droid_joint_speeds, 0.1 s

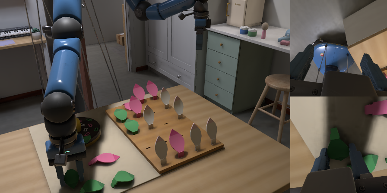R joints 73 41 36 0 -77 166, 249 -760 32, 0 0 -100, 85 52 0, 41. L joints -22 32 82 0 -113 21, 571 22 190, 0 0 -100, 0 -100 0, 94. Torso joints 747. Base. Camera 581 -1303 581, -18 87 -45, 98 19 -3

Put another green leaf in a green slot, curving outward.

[-0.02, -0.34, 0.89, 0.04, -0.54, -0.21, 0.61, 0.00, 0.00, -0.01, 0.00, 0.00, 0.00, 0.00, 0.000, 0.000, 0.000, 0.00]
